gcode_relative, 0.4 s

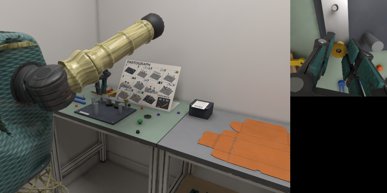R 690 23 96, -1 0 -100, -88 47 1, 24. Base. Camera -447 -786 563, 86 37 -34, 41 -91 3

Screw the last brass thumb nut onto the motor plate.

G91 G1 X0.3 Y0.7 Z-0.9 A0.0 B0.0 C0.0 S0.0
